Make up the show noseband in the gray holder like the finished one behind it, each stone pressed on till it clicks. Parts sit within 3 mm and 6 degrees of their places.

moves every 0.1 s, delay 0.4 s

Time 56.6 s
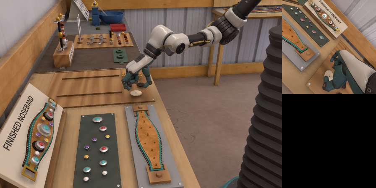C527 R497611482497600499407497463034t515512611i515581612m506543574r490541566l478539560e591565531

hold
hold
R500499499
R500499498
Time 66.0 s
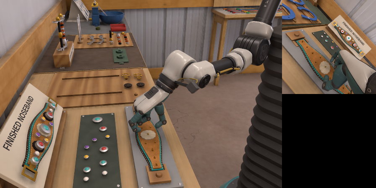C527 R506615418497600499409497458031t516514608i517578608m506544564r490542557l478541551e598569471

R497498557500491500500t500501500i500497500m500500499r500500499l501500499
R497498558500490500500t500501499i500501501m500500501r500500501l500500501
R497499558500490500500
R497499558500491499500l500500501
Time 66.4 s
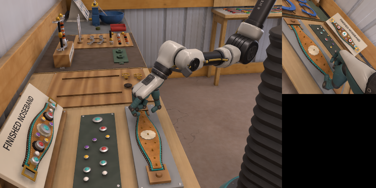C527 R505614440497600498415496448027t516517608i516576607m506543574r490540565l478539559e596574492

R498499557500491499500
R498498558500491500500
R497499558500491500500
R497499558499491500500
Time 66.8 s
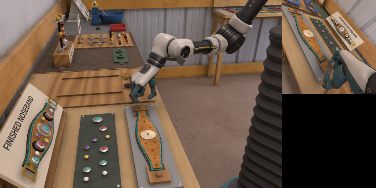C527 R503614466497600498423496436026t516519607i516575608m506543574r490540566l478539560e592568525

R497499557500491500500
R498498550500492500500
R498498539500494499500
R499498525500496499500
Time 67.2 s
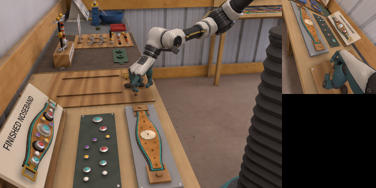C527 R502614486497600498431497428026t516519606i516576608m506543574r490540566l478539560e589556544

R500498511
hold
hold
hold
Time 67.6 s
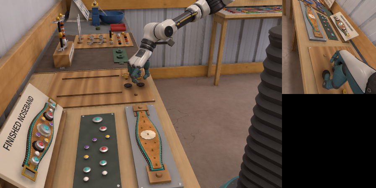C527 R501615506497600497439496421026t516519606i516576608m506543574r490540566l478539560e584538557

hold
hold
R501499498
hold
hold
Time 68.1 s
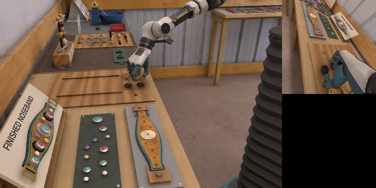C527 R500614509498600497440497420026t516519606i516576608m506543574r490540566l478539560e583535558

hold
R500505498
R500512498
R500516498
R500514499
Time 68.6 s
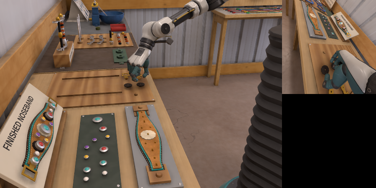C527 R500615509498600497440497420026t516519606i516576608m506543574r490540566l478539560e583536558

R501508499
hold
hold
Rt501505500i500495500
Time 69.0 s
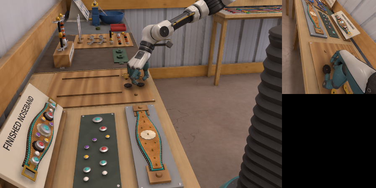C527 R500619509498600497440497420026t516519606i516576608m506543574r490540566l478539560e584541555

hold
R500498499i501495500
Ri501495500
Rt500496500i501495500
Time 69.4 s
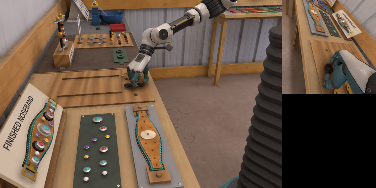C527 R500621508498600497440497420026t516519606i516576608m506543574r490540566l478539560e585543554

Rt500498499i500498499m500500499r500500499
Rt500501499i500498498m500500497r500500497l501500497
Rt500506499i500496498
Rm500500497r500500497
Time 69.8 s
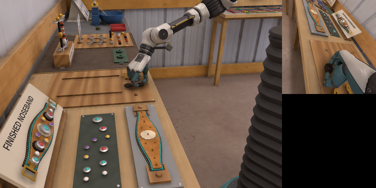C527 R500621509498600497440497420018t517523607i517569608m506543574r490540566l478539560e585543554

Rm500500497r500500497l501500497
Rm500500497
Ri501495498m500500497r500500497
Rm500500497r500500497l500500498
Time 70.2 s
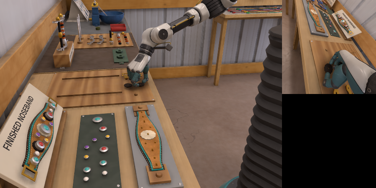C527 R500621508498600497440497420018t517523606i517568607m506543571r490540563l479539557e584543554

hold
R501494499m500500497r500501497l500501498
R501486499
R501480495
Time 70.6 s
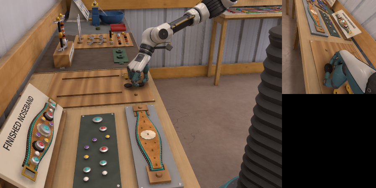C527 R500621509498600497440497420017t517523607i517568608m506543568r490540560l479539555e584543554

R502481487m500501498r499501499l500501499
R502486474
R503493459
R503497448m500501499r500502499l500501499
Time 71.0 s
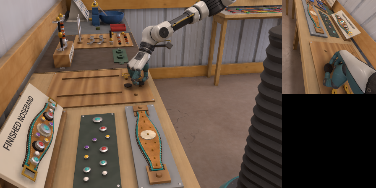C527 R500618508498600497440497420017t517523607i517568608m506543565r490541557l479540552e584541555

R503499442
R503499441
R503500442500500501500
R503500442
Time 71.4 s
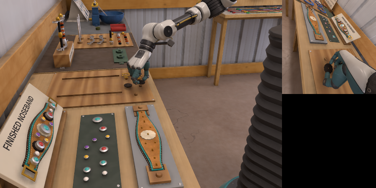C527 R501614497498600497440497420017t517523607i517568608m506544563r490541557l478541551e584543554

R503499442
R503499442500500500500
R504499442
R504499442
